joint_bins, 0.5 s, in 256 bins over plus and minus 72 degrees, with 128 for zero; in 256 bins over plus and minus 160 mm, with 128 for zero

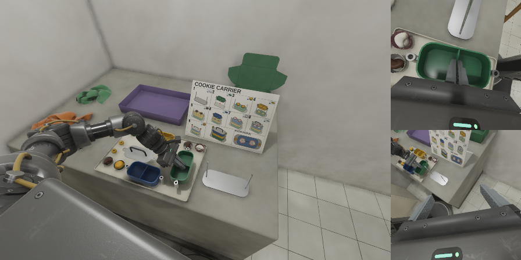R joints 108 81 -77 136 -63 17 -73, 433 -313 426, 45 55 -71, 77 -63 0, 110. L joints 38 55 -56 103 -57 -2 -139, 456 254 58, 12 -60 -79, -98 -19 0, 2. Torso joints 833. Base. Camera 123 35 709, 62 29 -73, 43 -90 0

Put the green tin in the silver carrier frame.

128 128 128 128 128 128 128 255 143 131 135 156 113 123 171 0 128 128 128 128
